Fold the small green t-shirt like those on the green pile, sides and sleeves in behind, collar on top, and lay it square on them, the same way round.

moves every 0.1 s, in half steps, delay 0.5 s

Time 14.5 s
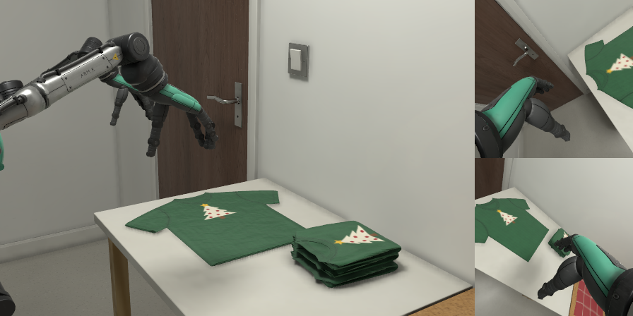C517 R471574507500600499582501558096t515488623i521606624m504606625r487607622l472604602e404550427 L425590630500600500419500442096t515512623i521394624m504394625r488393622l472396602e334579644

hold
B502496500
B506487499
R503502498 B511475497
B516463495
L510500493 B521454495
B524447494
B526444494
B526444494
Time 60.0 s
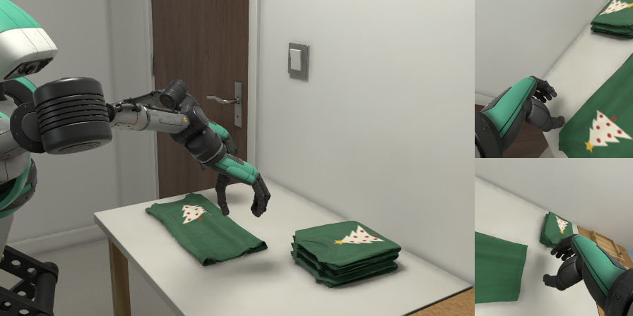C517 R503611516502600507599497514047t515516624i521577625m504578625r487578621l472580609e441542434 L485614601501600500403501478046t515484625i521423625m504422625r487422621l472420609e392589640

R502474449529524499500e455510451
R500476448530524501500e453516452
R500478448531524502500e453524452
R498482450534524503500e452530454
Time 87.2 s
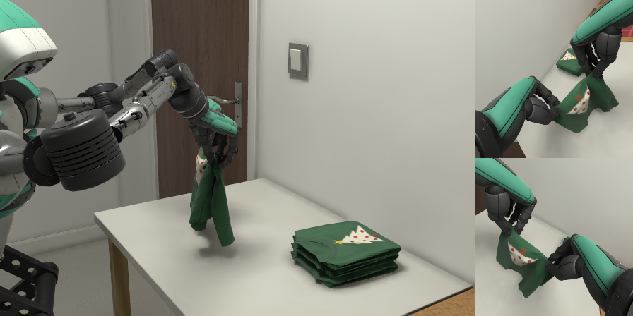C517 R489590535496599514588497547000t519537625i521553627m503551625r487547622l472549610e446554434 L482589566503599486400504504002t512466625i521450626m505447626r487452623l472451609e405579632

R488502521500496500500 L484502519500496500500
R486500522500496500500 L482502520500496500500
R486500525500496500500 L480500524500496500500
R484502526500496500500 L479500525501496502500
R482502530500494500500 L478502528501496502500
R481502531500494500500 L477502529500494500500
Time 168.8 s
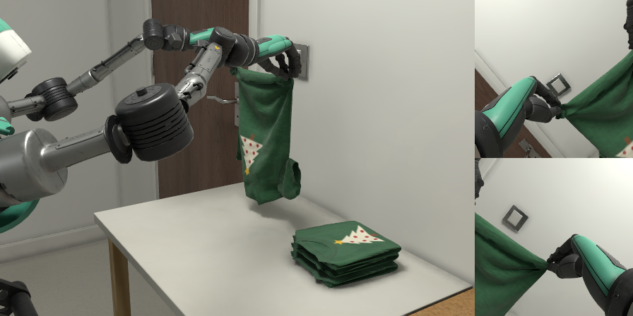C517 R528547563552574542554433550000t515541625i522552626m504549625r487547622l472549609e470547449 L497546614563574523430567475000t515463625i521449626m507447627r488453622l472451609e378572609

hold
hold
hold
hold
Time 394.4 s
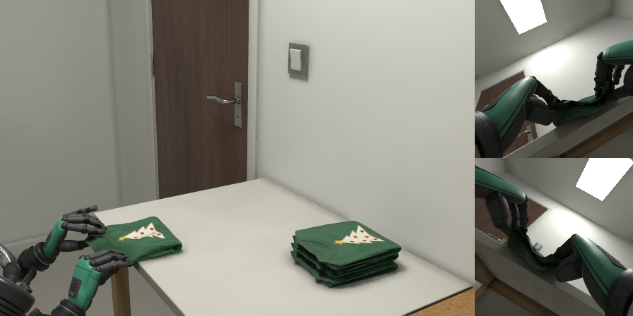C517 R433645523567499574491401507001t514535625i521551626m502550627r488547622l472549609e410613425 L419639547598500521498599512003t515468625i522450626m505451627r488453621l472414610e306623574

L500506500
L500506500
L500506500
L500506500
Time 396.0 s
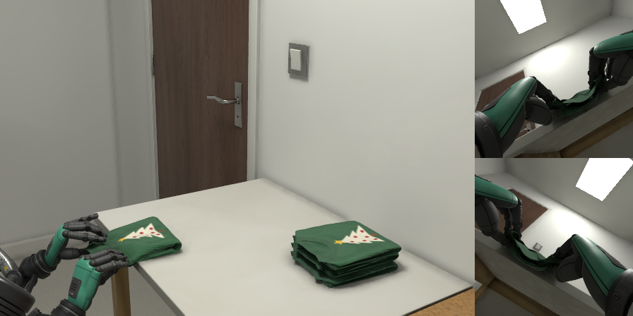C517 R433645523567499574491401507001t514535625i521551626m502550627r488547622l472549609e410613425 L419644548598500521498599512003t515468625i522450626m505451627r488454621l472412610e307625572

hold
hold
hold
hold
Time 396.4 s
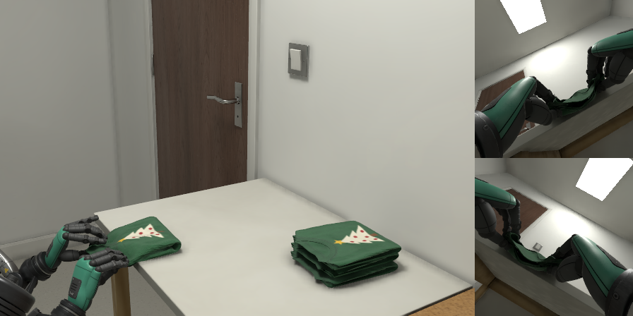C517 R433645523567499574491401507001t514535625i521551626m502550627r488547622l472549609e410613425 L419645548598500521498599512003t515468625i522450626m505451627r488454621l472412610e308625571

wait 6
R500492500498500504500 L500492500498500504500
R500484500494500509500 L500484500494500509500
R502480499494502512500e513476483 L501480502494500512500
R500480500494500512500 L501480502494500512500
R501478502492500513500 L501480502492500513500
R503478500492500513500 L501478502492500513500
R503478500492500513500 L503476500492500513500
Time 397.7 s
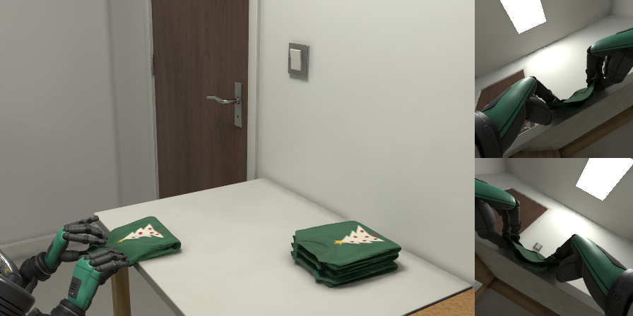C517 R434644523567502574493401508001t514535625i521551626m502550627r488547622l472549609e411611423 L419644548598502521496599510003t515468625i522450626m505451627r488454621l472412610e306624573

R503478500492500513500 L503478500492500513500
R504476502493500515500 L504476502492500513500
R504476502492500516500 L504476502492500513500
R504476502491500514500 L504476502491500514500
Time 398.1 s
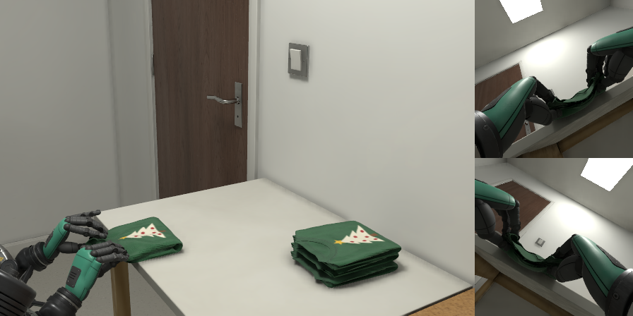C517 R434641523567512573503401514001t514535625i520550626m502550627r488547622l472549609e413606419 L419641548597513521486599505003t515468625i522450626m505451627r488454621l472412610e303621576

R504474502491500514500 L505474504492500516500
R505474504492500516500 L505474504492500516500
R508472504492500516500 L506474505492500516500
R509474506490500517500i498479490e508470487 L509474506490500517500
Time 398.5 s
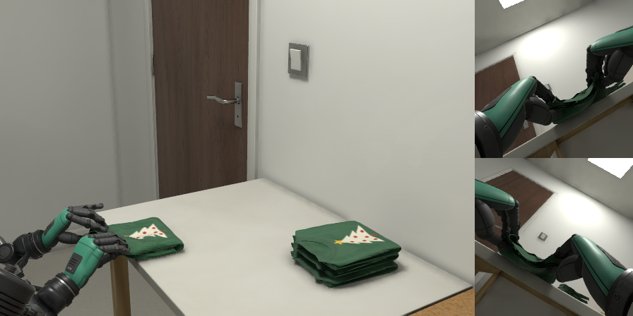C517 R435636524565523572513403519001t514535625i520550626m502550626r488547622l472549609e415602414 L420636548595524520476597499003t515468625i522450626m505451626r488454621l472412610e300619579

R512470506490498517500 L512470506488500518500
R512470506488498518500 L512470506488500518500e507474517
R513470508490500520500 L513470508491500519500
R513470508490500520500 L514470509491500519500
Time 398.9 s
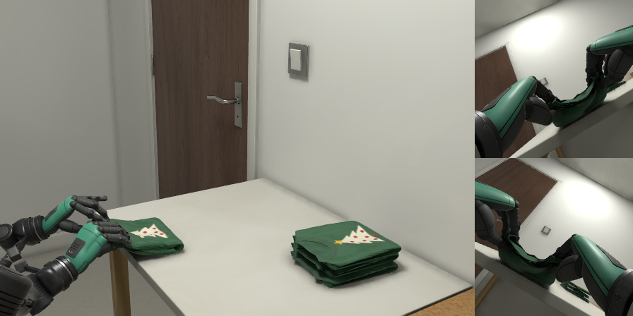C517 R436632524562535570524406526000t514535625i520550626m502550626r488547622l472549609e416597410 L421632549592536518465593493003t515468625i522450625m505451626r488454621l472412610e298616581

R516470508488500518500 L516470508488500518500
R516470508490500517500 L516470508488500518500
R516468508490500517500 L516470508490500517500
R513470508490500517500 L514470509492500516500
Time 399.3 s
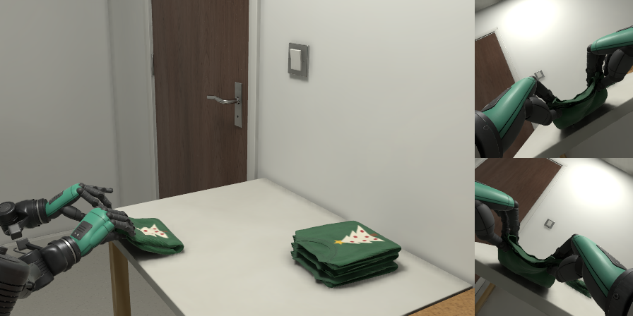C517 R438625526555550567538414534000t514534625i522550626m502550626r488547622l472549609e417591408 L424625550585551514451586485003t515469625i522450625m505451626r488454621l472412610e299611584

R513470508492500516500 L513472508492500516500
R513472508491500514500e506464505 L513472508490500517500
R516470508491500514500 L516472508490500517500
R516470508491500514500 L516472508492500516500
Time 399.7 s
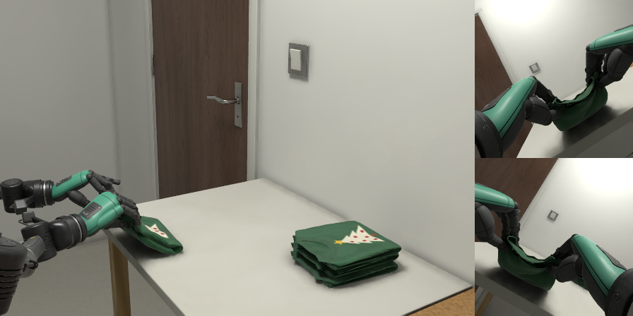C517 R442620528547562563549422540000t514534625i522550626m502550626r488547622l472549609e419585407 L427620552578562510441578478003t515469625i522450625m505451626r488454621l472412610e303606587

R515472507492500516500 L515472507492500516500
R513470508493500515500 L513472508492500513500
R512470506492500513500 L512470506492500513500
R509472506493500510500 L512472506494500512500
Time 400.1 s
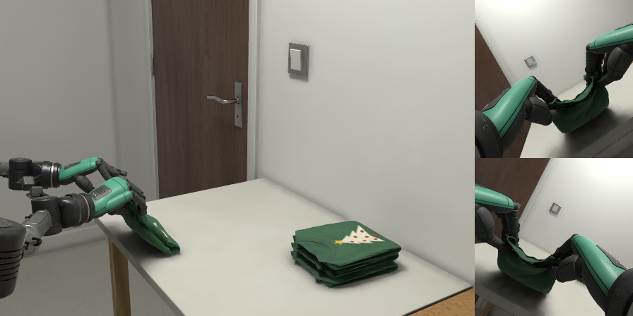C517 R444614529540571558557431545000t514534625i522550626m502550626r488547622l472549609e420578407 L430614554570571505432568473003t515469625i522451625m505451626r488454621l472412610e307600589

R509472506493500510500 L509472506495500511500e516470505
R508472504494500509500 L508472504494500509500
R507470503494500509500 L506472505494500509500
R507470503496500508500e498466504 L505472504496500508500
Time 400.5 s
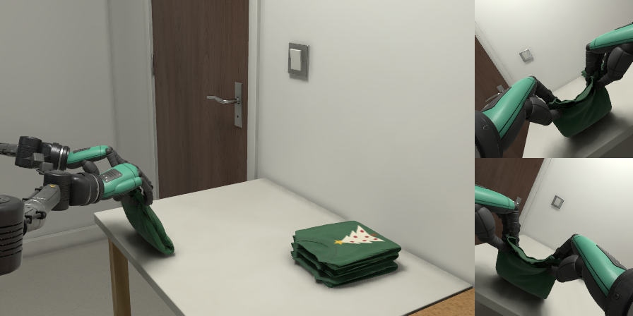C517 R447609531533577555564439548000t514534625i522550626m502550626r488547622l472549609e420572409 L432609555563578501426560470003t515469625i522451625m505451626r488454621l472412610e311594590

R505472504496500508500e498468504 L504470502496500508500
R504472502496500508500 L504472502496500508500
R504472502496502508500 L505472504496500508500
R504472502495500506500 L504472502497500507500
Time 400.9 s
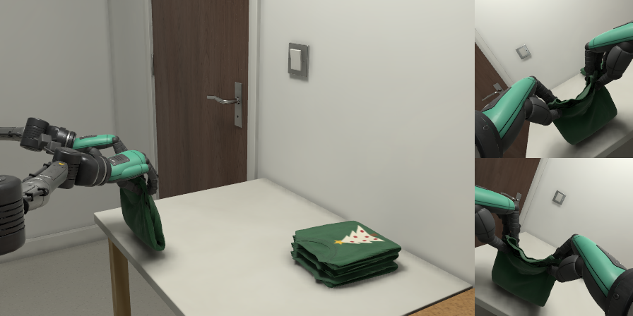C517 R449603532527582551568447551000t514534625i522550626m502550626r488547622l472549609e420566410 L434603556557582498422553467003t515469625i522451625m505451626r488454621l472412610e314589591

R502472503496500505500 L504472502497500507500
R503470500496500505500 L503470500496500505500
R503472500498500504500 L503472500496500505500
R501470502498500504500 L503472500
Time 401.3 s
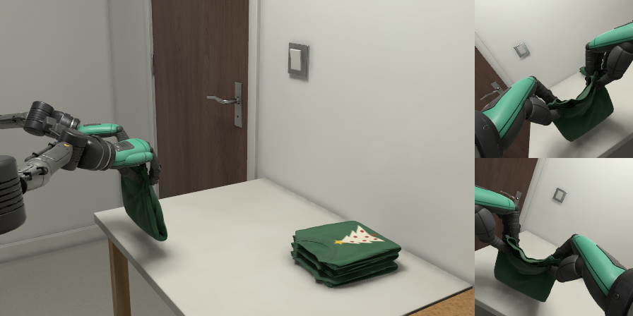C517 R450598532522585548571453552000t514534625i522550625m502550626r488547622l472549609e420560411 L435598557552585495419547466003t515469625i522451625m505451626r488454621l472412610e317585591

R500474500 L500474500500500503500
R499482498 L500482500
hold
hold
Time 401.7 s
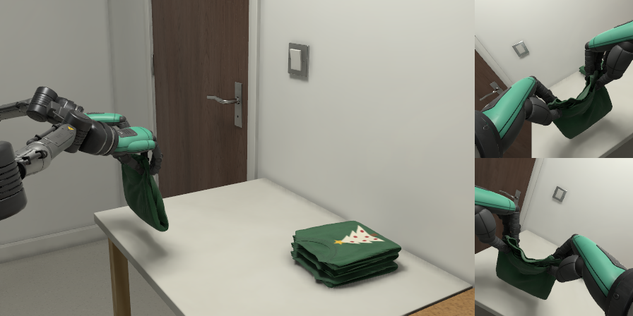C517 R450591533518587546573457553000t514534625i522550625m502550626r488547622l472549609e419557412 L436591557548588492417542464003t515469625i522451625m505451626r488454621l472412610e320582591

hold
hold
hold
hold
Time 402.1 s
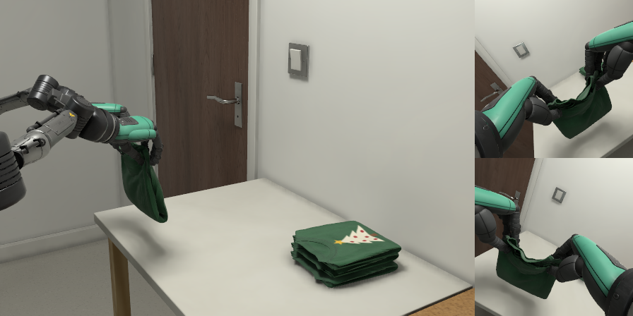C517 R450587533517588545573458554000t514534625i522550625m502550626r488547622l472549609e419555412 L436587557547588492416541464003t515469625i522451625m505451626r488454621l472412610e321580591

hold
hold
hold
hold
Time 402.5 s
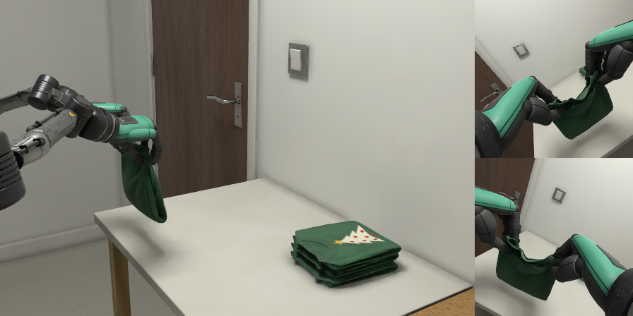C517 R450587533517588545573458554000t514534625i522550625m502550626r488547622l472549609e419555412 L436588557547588492416541464003t515469625i522451625m505451626r488454621l472412610e321580591

R496494498500500503500 L494494499498500501500
R495490496 L492490499e497488502
R494486495498500501500 L490486497500500503500
R493486493498500501500e496488495 L492486496
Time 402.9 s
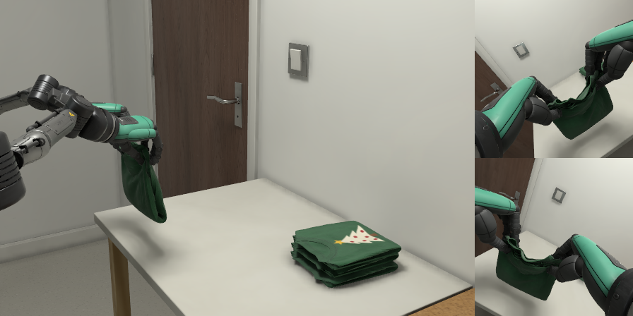C517 R450587533517588545573458554000t514534625i522550625m502550626r488547622l472549609e419555412 L436588557547588492416541464003t515469625i522451625m505451626r488454621l472412610e321580591

R493486493498500501500e495486494 L492486496500500503500e500492500
R493488493500500503500 L490486497
R493490493498500504500 L490490497497500502500
R494486495 L493488497
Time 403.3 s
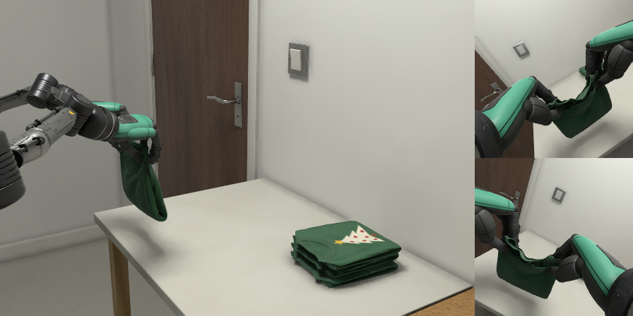C517 R449586532516588544574460554000t514534625i522550625m502550626r488547622l472549609e419554411 L435586557546589492416540464003t515469625i522451625m505451626r488454621l472412610e320578591

L494492499
R499496498 L497496500501500502500
hold
hold
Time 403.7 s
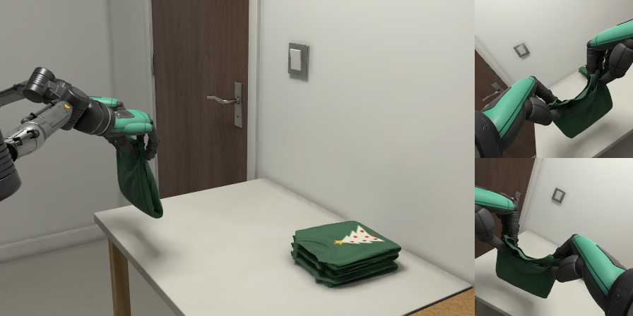C517 R448583531514589544575461554000t514534625i522550625m502550626r488547622l472549609e418552410 L433584556544589491415538463003t515469625i522451625m505451626r488454621l472412610e320577591

hold
hold
B501499500
B504496500
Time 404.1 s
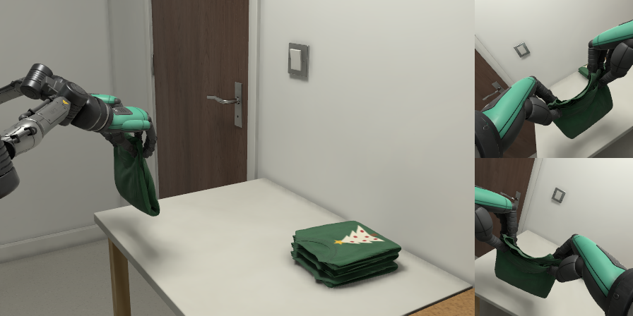C517 R447582530514589543575462554000t514534625i522550625m502550626r488547622l472549609e418552410 L432583556544590491415538464003t515469625i522451625m505451626r488454621l472412610e320577591

B508493499
B513489499
B517486499
B521482499
B524479498
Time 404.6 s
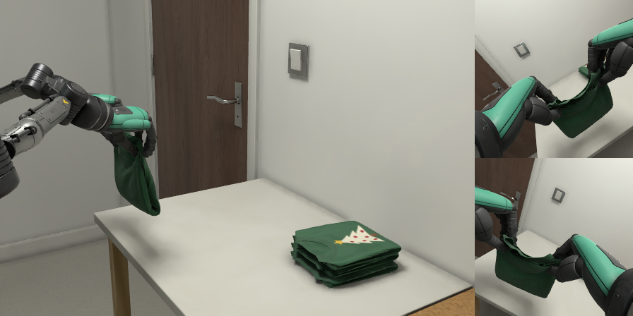C517 R448582530514589543575462554000t514534625i522550625m502550626r488547622l472549609e419552410 L433582556544589491415538463003t515469625i522451625m505451626r488454621l472412610e321577591

B527476498
B530474498
B533472498
B535470497
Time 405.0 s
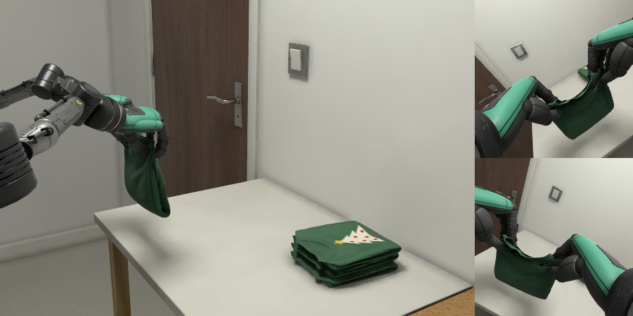C517 R459582527514589543575462554000t514534625i522550625m502550626r488547622l472549609e427552408 L444583553544589490415538464003t515469625i522451625m505451626r488454621l472412610e330577589

B537468497
B538467497
B538467498
B539466497
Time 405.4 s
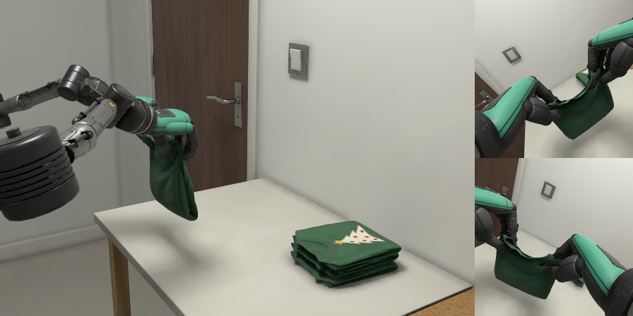C517 R477582523515589543575462553000t514534625i522550625m502550626r488547622l472549609e443552404 L462583549544589490415538464003t515469625i522451625m505451626r488454621l472412610e347577586

B539466497
B538467497
B537468498
B536469498
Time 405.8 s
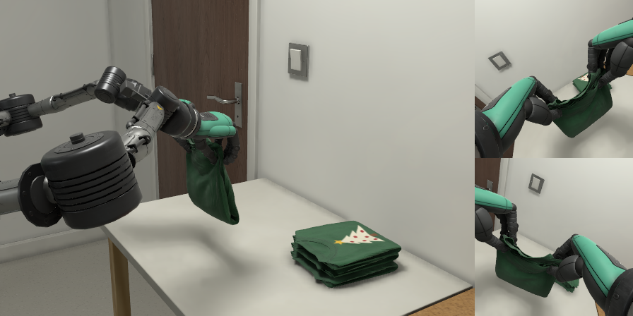C517 R499582517515589543576462553000t514534625i522550625m502550626r488547622l472549609e464552398 L484583543543590490414538465003t515469625i522451625m505451626r488454621l472412610e369577581

B534471498
B531473497
B528475498
B525478498
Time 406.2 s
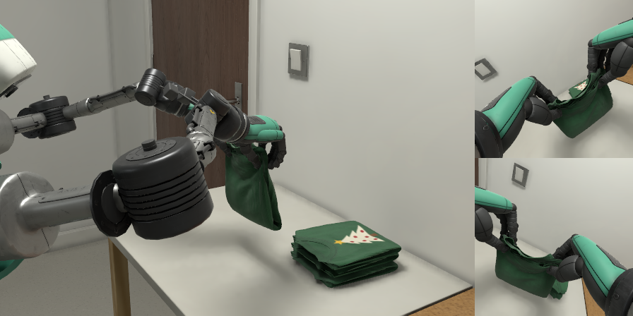C517 R520582511515589543576462552000t514534625i522550625m502550626r488547622l472549609e485552392 L506583537543590490414538466003t515469625i522451625m505451626r488454621l472412610e392577576

B522481498
B519484498
B515488499
B510491500
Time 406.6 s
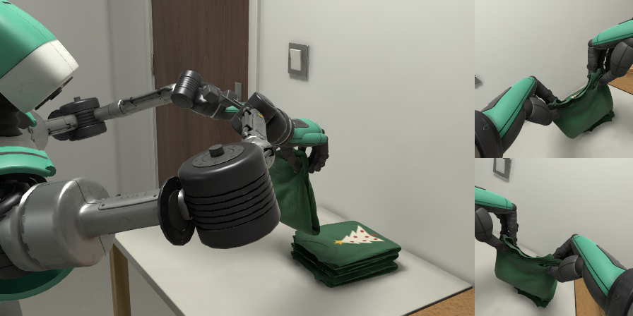C517 R536583507515589543577462552000t514534625i522550625m502550626r488547622l472549609e502552388 L522583533543590489414537466003t515469625i522451625m505451626r488454621l472412610e410577572

R496498501 B506495500
hold
hold
hold
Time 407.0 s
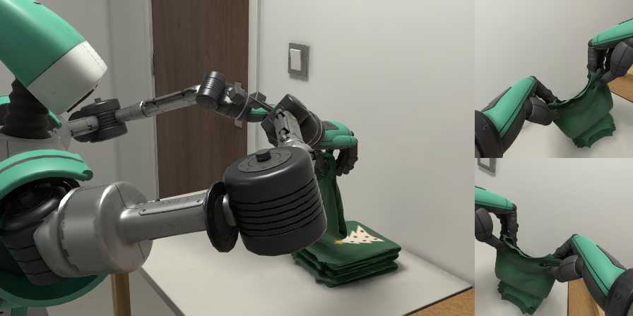C517 R548583503515589543577462551000t514534625i522550625m502550626r488547622l472549609e512552385 L534583530543590489413537467003t515469625i522451625m505451626r488454621l472412610e421577570

hold
hold
hold
hold
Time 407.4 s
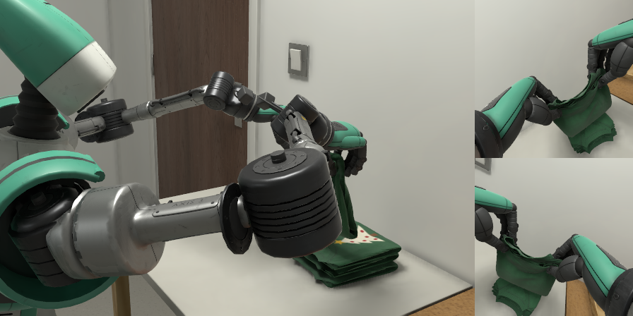C517 R548582503516589543577462551000t514534625i522550625m502550626r488547622l472549609e514552384 L534583530543590489414538467003t515469625i522451625m505451626r488454621l472412610e423577569

hold
hold
hold
hold
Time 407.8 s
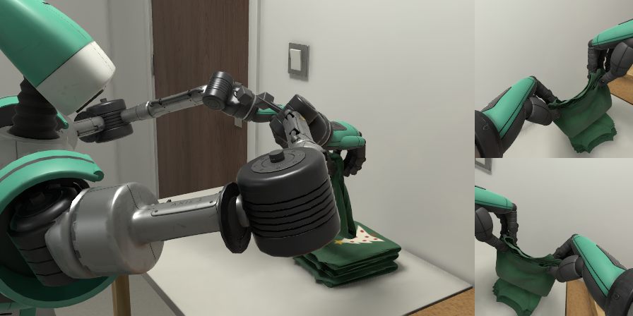C517 R549583503516589543577462551000t514534625i522550625m502550626r488547622l472549609e514552384 L535583529543590489414538467003t515469625i522451625m505451626r488454621l472412610e423577569

hold
hold
hold
hold
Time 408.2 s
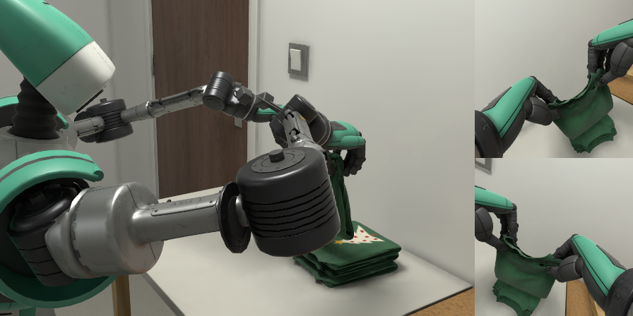C517 R549583503516589543577462551000t514534625i522550625m502550626r488547622l472549609e514552384 L534583529543590489414538467003t515469625i522451625m505451626r488454621l472412610e423577569

R511500505 L511500505
R520500510 L520500510
R527500513 L527502513
R527500513 L527502513
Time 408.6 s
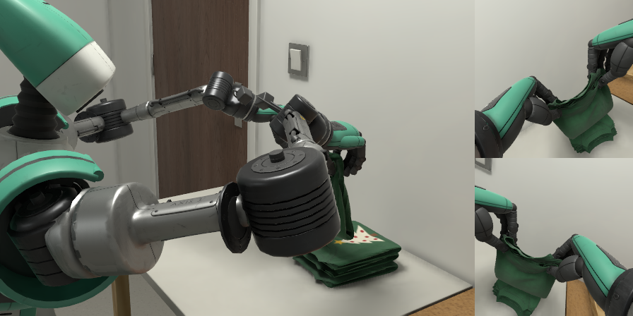C517 R549582503516589543577462551000t514534625i522550625m502550626r488547622l472549609e514552384 L534583529543590489414538467003t515469625i522451625m505451626r488454621l472412610e423577569

R524500512 L525500514
R524500512 L525500514
R525498511 L527500513
R527498513 L525500511
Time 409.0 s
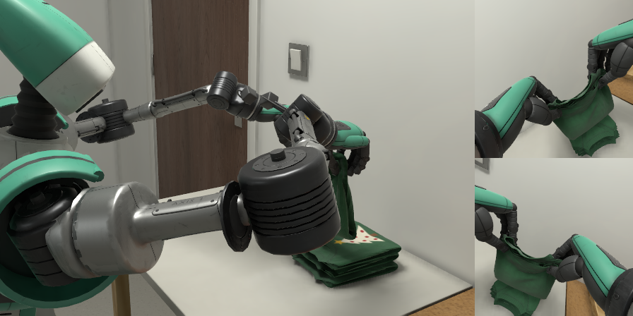C517 R552583505516589543577462551000t514534625i522550625m502550626r488547622l472549609e515552386 L538583531543590489413537467003t515469625i522451625m505451626r488454621l472412610e425577568

R527500513 L524500512
R524500512e502494520 L525500514
R524500512 L527500513
R525498511 L524500512
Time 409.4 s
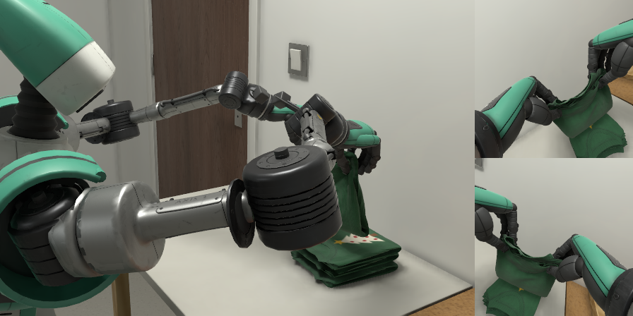C517 R558583508515589543577462552000t514534625i522550625m502550626r488547622l472549609e516553390 L544583534543590489413537467003t515469625i522451625m505451626r488454621l472412610e429577567

R525500511 L524500512
R524500512 L527500513
R524500512 L527500513
R525500511 L524500512e511492492
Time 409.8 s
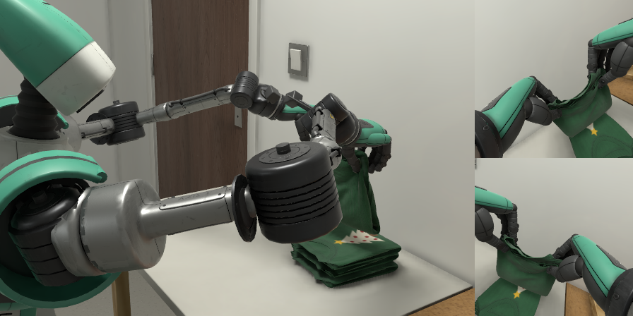C517 R563583511515589543577462552000t514534625i522550625m502550626r488547622l472549609e516552394 L549583537543590489413537467003t515469625i522451625m505451626r488454621l472412610e432577565

R524500512 L524500512
R524500512 L524500512
R524500512 L525502514
R527498513 L527500513
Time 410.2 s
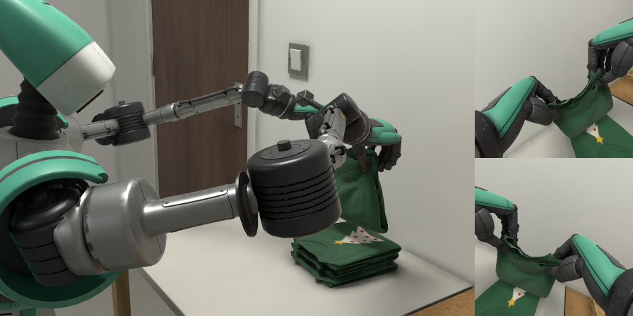C517 R569583513515589543577462552000t514534625i522550625m502550626r488547622l472549609e517553398 L555584540543590489413537467003t515469625i522451625m505451626r488454621l472412610e436577562

R527498513 L527500513
R525500511 L525500511
R524500512 L524500512
R524498512e498502524 L524500512
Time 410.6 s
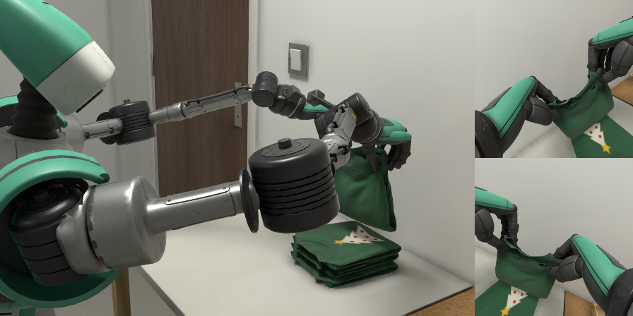C517 R574584516515589543577462552000t514534625i522550625m502550626r488547622l472549609e517554403 L560584543543590489413537467003t515469625i522451625m505451626r488454621l472412610e440576560

R524498512e497500527 L524500512
R523500511e498504524 L524498512
R515500507e498504514 L515498507
hold
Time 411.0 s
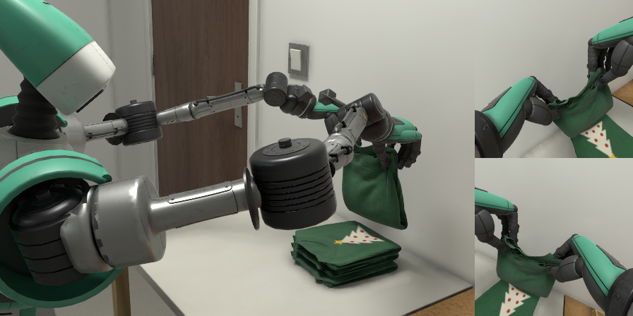C517 R580584519515589543577462552000t514534625i522550625m502550626r488547622l472549609e518556408 L566584546543590489413537467003t515469625i522451625m505451626r488454621l472412610e444575557

hold
hold
hold
hold
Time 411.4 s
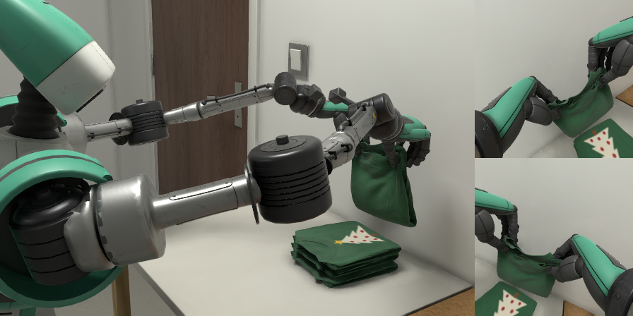C517 R584584521515589543577462552000t514534625i522550625m502550626r488547622l472549609e517556413 L571585548543590489413537467003t515469625i522451625m505451626r488454621l472412610e448574553

hold
hold
hold
hold
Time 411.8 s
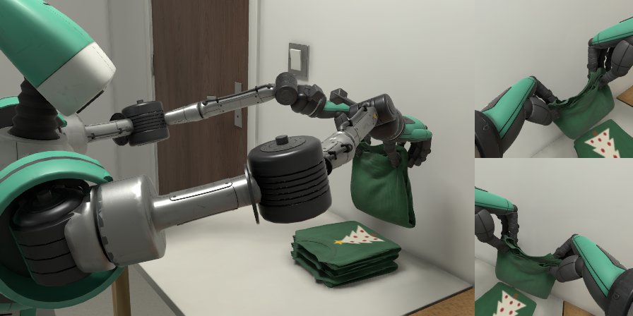C517 R585584521516589543577462552000t514534625i522550625m502550626r488547622l472549609e517556413 L571584548543589489414538467003t515469625i522451625m505451626r488454621l472412610e447574553

hold
R500506500502500499500 L500504500502500499500
R500512500502500496500 L500508500502500496500
R502516499501500494500 L502510499502500496500
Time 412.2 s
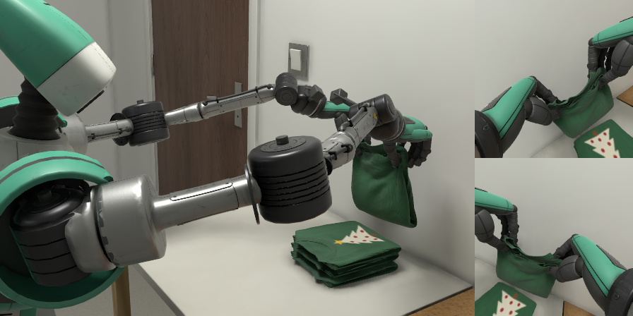C517 R585584521516589543577462552000t514534625i522550625m502550626r488547622l472549609e517556413 L571584548543589489414538467003t515469625i522451625m505451626r488454621l472412610e447574553

R499514498502500496500 L502510499502500496500
R499514498504500495500 L502510499503500493500
R500514497 L502510499503500493500
R502514499502500496500 L500510497502500496500
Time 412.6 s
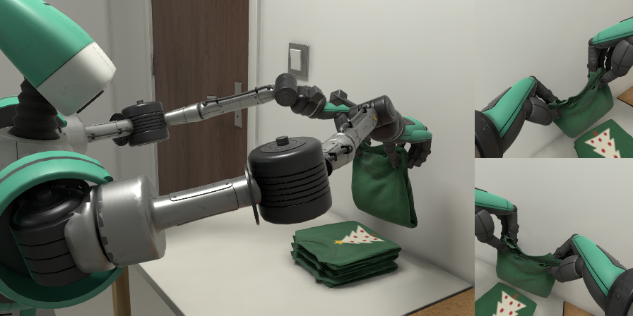C517 R585586521517588544576460551000t514534625i522550625m502550626r488547622l472549609e517557413 L571586548545589490414540467003t515469625i522451625m505451626r488454621l472412610e447575554

R502514499504500495500 L500510500502500496500
R500516497503500493500 L500510500504500495500
R499516498 L502510499504500495500
R500514500502500496500 L500510497502500496500
